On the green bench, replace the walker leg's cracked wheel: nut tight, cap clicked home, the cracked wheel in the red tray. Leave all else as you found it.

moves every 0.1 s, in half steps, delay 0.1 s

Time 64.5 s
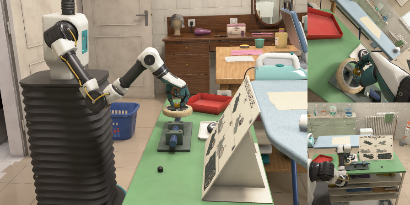C517 R518618644499600499598501519021t516528624i524564626m506565625r490540560l479540553e434615658

R500496500503388499500
R500494500503388499500
R500494500501402498500t500510497i499494498m500496499
R502494501501438498500t500502500i500499500m500499500r500500501
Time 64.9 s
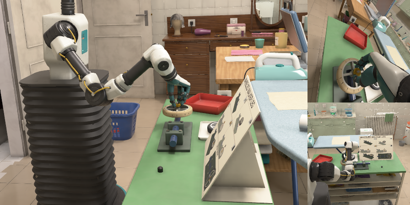C517 R518618644500600499556500583021t516528624i524564626m506565625r490541558l479540552e441603648

R501494503500472500500t500498500i500502500m500502500l500500501
Rt499497500i500504500m500504500
Rt499493500i500510500m500509500r500499501l500500502
Rt499492499r500499504l500499504
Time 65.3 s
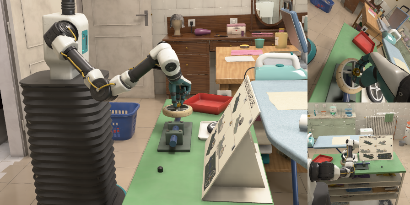C517 R519618644500600500545500589030t516524624i524569626m506569625r490541559l479540553e444601648

Rt499495499i500505499
Rt499499500m501501500r500500504l500500504
R497498501500516500500r500501503
R497498501500556500500r500500502
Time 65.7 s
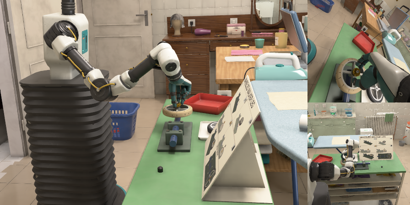C517 R519618644500600500549500587040t515519624i524574625m506574625r490540564l478539558e443602648

R496498502500588500500r500500502l501500501
R496496502500602500500
R498496503501602498500l500500501
R500498504500602500500
